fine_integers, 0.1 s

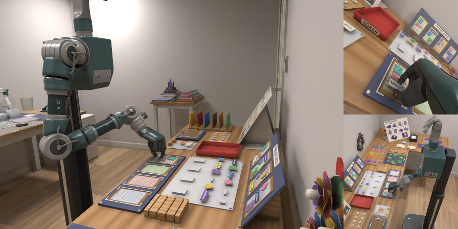R 353 24 18, 11 -1 -99, 99 -5 12, 4, tips 16 33 124, 16 60 125, 7 45 63, -10 43 56, -22 42 51. Base. Camera 740 -919 420, -31 93 -21, 95 31 -4
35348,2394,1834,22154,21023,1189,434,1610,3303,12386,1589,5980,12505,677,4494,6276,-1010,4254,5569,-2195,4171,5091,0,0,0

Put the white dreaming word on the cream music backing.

35346,2387,1824,22149,21018,1190,404,1558,3247,12386,1583,5984,12507,675,4495,6266,-1022,4279,5537,-2157,4170,5093,0,-2,1
